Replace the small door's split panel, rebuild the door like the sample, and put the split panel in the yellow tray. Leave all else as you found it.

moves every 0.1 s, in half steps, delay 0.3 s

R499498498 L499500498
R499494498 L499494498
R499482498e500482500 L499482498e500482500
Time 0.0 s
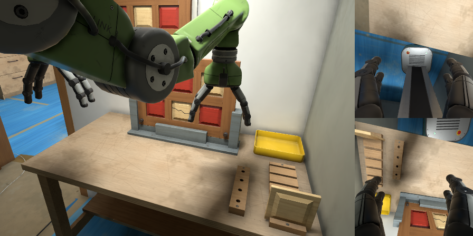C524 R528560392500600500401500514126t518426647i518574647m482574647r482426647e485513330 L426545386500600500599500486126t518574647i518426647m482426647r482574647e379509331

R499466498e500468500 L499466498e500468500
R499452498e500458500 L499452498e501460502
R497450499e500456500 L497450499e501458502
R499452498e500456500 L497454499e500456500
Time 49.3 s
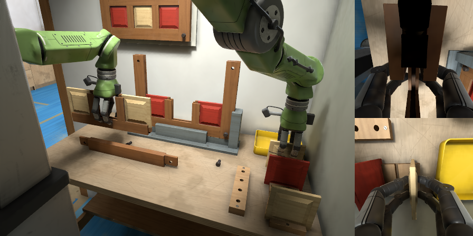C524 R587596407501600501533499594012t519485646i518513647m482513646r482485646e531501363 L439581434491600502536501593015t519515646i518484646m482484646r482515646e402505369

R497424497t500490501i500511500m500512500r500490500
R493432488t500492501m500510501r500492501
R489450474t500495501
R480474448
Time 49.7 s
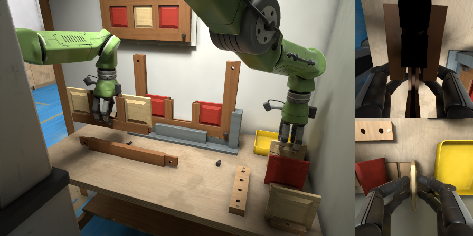C524 R587588407502600501533499594018t519483645i518516646m482516646r482483646e529501361 L439581434491600502536501593015t519515646i518484646m482484646r482515646e402505369

R471490421r500499500
R464498404
R462500399498500501500
R459500398
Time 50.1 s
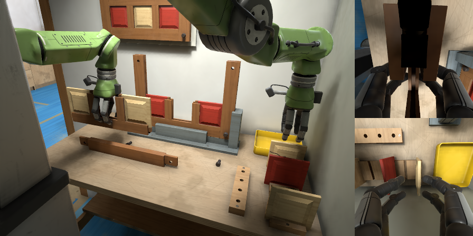C524 R585577401502600501533498594035t519475646i518526647m482525647r482475646e523501355 L439581434491600502536501593015t519515646i518484646m482484646r482515646e402505369

R460500400
R462502399
R463502401
R468502412499500503500
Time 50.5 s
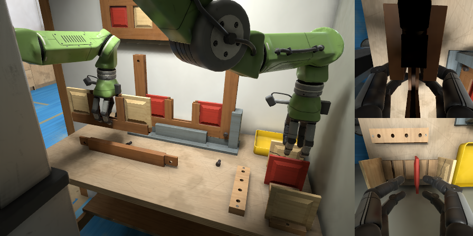C524 R577577380502600501533499594035t519474646i518526647m482525647r482474646e509505342 L439581434491600502536501593015t519515646i518484646m482484646r482515646e402505369

R472506427
R483514453
R493518477
R496514491
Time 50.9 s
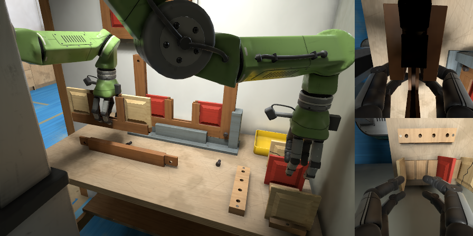C524 R570577359501600501533499594035t519474646i518526647m482525647r482474646e497505335 L439581434491600502536501593015t519515646i518484646m482484646r482515646e403505369

hold
R499500498
hold
R499500498t500502500i500497500m500497500r500502500
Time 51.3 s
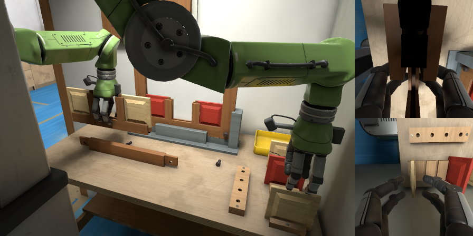C524 R568580353500600501533499594035t519474646i518526647m482525647r482474646e494506334 L439581434491600502536501593015t519515646i518484646m482484646r482515646e403505369

R499514498t500504500i500495500m500495500r500505500
R498532496500502500500i500495500m500495500
R498548496t500504500i500495500m500495500r500505500
R499558498t500504500i500495500m500495500r500505500
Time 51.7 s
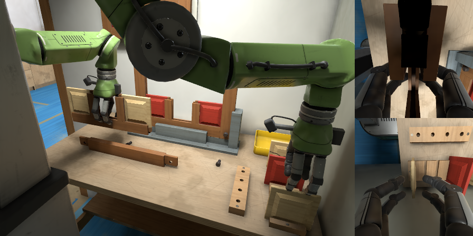C524 R568581353500600500533499594033t519475646i518525647m482524647r482475646e494506334 L439581434491600502536501593015t519515646i518484646m482484646r482515646e403505369

R499550498t500504500i500495500m500495500r500504500
R499536498t500504500i500495500m500495500r500505500
R499518498t500504500i500495500m500495500r500505500
Rt500504500i500495500m500495500r500505500
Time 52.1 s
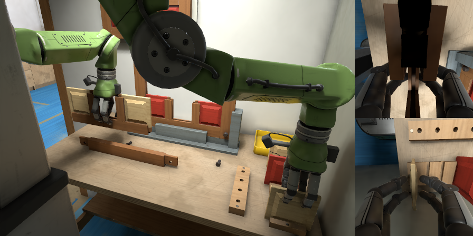C524 R568592352500600500534500594022t519481646i518518647m482518647r482481646e495508334 L439581434491600502536501593015t519515646i518484646m482484646r482515646e403505369

Rt500504500i500495500m500499500r500499500
Rt500505498i500491496m500491496r500509496
Rt500515493i500476487m500475487r500525488
Rt500525486i500464477m500463477r500537478
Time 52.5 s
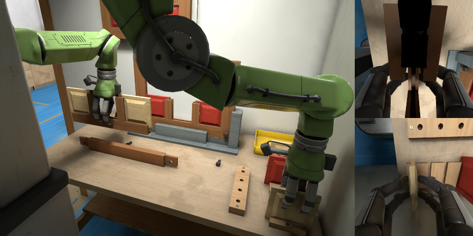C524 R568596352500600500534500594014t519485647i518514647m482514647r482485647e496509334 L439581434491600502536501593015t519515646i518484646m482484646r482515646e403505369

Rt500527484i500462475m500461475r500539475
Ri500462475m500462475r500539475
R497494499 Lt499471483i501539476m501540476r501463478
R497480499
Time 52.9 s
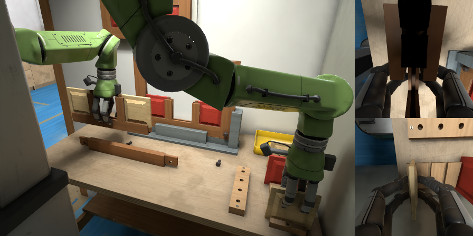C524 R568596352500600500534500594010t519486646i518512646m482512646r482486646e496509334 L439581434491600502536501593015t519515646i518484646m482484646r482515646e403505369

R500460500
R502436506
R505420517
R515420546
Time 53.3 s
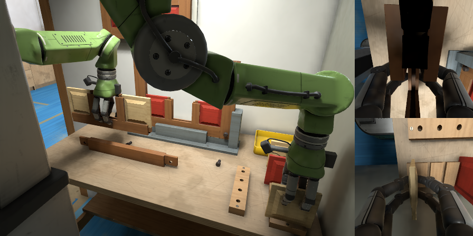C524 R568593352500600500534499594009t519487645i518512646m482512646r482487646e496509334 L439581434491600502536501593015t518515646i518484646m482484646r482515646e403505369

R526428572
R532434586
R534438592
R535448594
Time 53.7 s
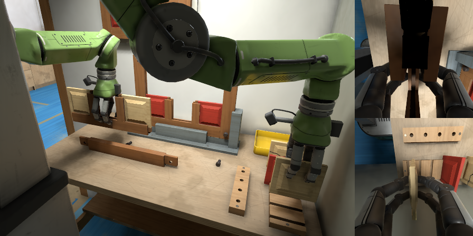C524 R571575362501600500534500594009t519487645i518512646m482512646r482487646e499505335 L439581434491600502536501593015t518515646i518484646m482484646r482515646e403505369

R534460596
R520474596
R501480591e533484543
R464478586e507488532
